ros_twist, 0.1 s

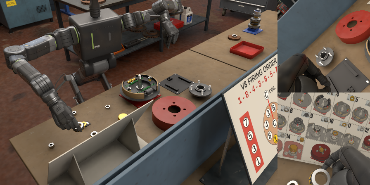R 623 -394 930, 3 36 -93, 100 -8 0, 27, tips 15 17 124, 16 73 125, 6 44 64, -10 41 57, -22 41 52. L 419 261 1041, 0 0 -100, -100 -1 0, 0, tips 15 -37 123, 19 -49 125, 6 -44 68, -10 -41 61, -21 -40 55. Base. Camera 1410 -585 1639, -69 44 -58, 55 83 -3

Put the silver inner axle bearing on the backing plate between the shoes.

right_twist: {linear: {x: -0.077, y: 0.209, z: 0.065}, angular: {x: -0.05, y: 0.01, z: 0.39}}
right_gripper: {position: 0.012}
right_thumb: {thumb_x: 0.000, thumb_y: 0.000, thumb_z: 0.000}
right_index: {index_x: 0.000, index_y: 0.000, index_z: 0.000}
right_middle: {middle_x: 0.000, middle_y: 0.010, middle_z: -0.006}
right_ring: {ring_x: 0.000, ring_y: 0.009, ring_z: -0.010}
right_little: {little_x: 0.000, little_y: 0.000, little_z: 0.000}
left_twist: {linear: {x: 0.000, y: 0.000, z: 0.000}, angular: {x: 0.00, y: 0.00, z: 0.00}}
left_gripper: {position: 0.000}
left_thumb: {thumb_x: 0.000, thumb_y: 0.000, thumb_z: 0.000}
left_index: {index_x: 0.000, index_y: 0.000, index_z: 0.000}
left_middle: {middle_x: 0.000, middle_y: 0.000, middle_z: 0.000}
left_ring: {ring_x: 0.000, ring_y: 0.000, ring_z: 0.000}
left_little: {little_x: 0.000, little_y: 0.000, little_z: 0.000}
cmd_vel: {linear: {x: 0.000, y: 0.000}, angular: {z: 0.00}}
